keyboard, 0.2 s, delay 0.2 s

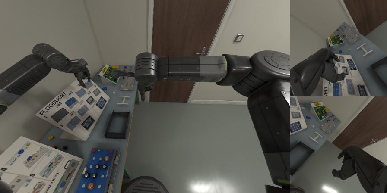R -9 327 372, 0 100 0, 2 0 100, 27, tips 15 17 124, 15 76 126, 7 43 74, -10 41 66, -21 39 60. L -345 324 477, -6 100 4, -3 3 -100, 27, tips 15 -18 125, 15 -76 126, 6 -44 74, -10 -40 66, -21 -39 59. Base. Head 4 42. Camera 649, 0 67 74, 100 0 0

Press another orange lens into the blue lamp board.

L> a45 r1 s15 e1 j1
